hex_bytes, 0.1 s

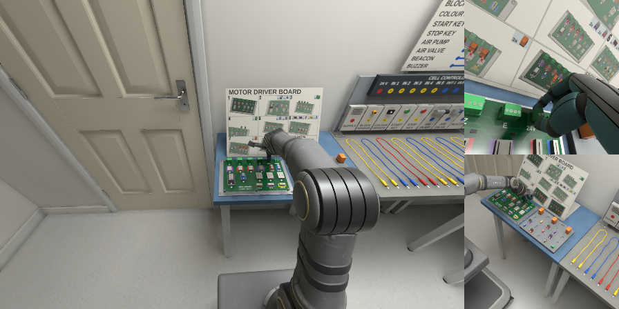R 156 510 548, -10 99 8, 46 -3 89, 0, tips 2 31 102, 15 48 104, 5 38 53. Base. Camera 549, 0 67 74, 100 0 0

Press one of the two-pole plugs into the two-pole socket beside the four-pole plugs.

800800800800800800FFF800800800800800800800800800800800800
